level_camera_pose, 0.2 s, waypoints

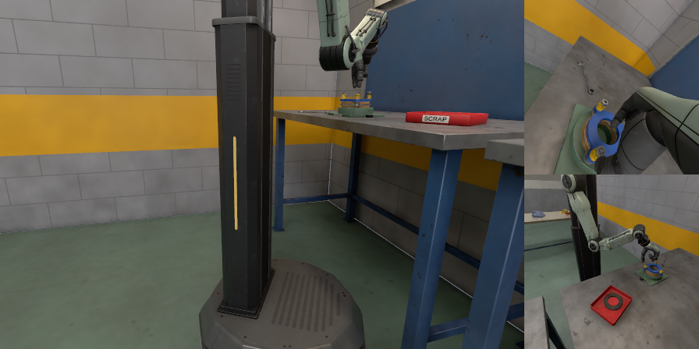R 419 -61 1350, 0 100 0, 8 0 100, 37, tips 19 18 148, 20 95 150, 8 52 89, -13 48 80. Base. Camera 942, 0 26 97, 100 -1 0
R605485587500600500508500600037t500500500i500500500m500500500r500500500 B500500500

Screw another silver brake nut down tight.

R602483596500600500508500600037t500501500
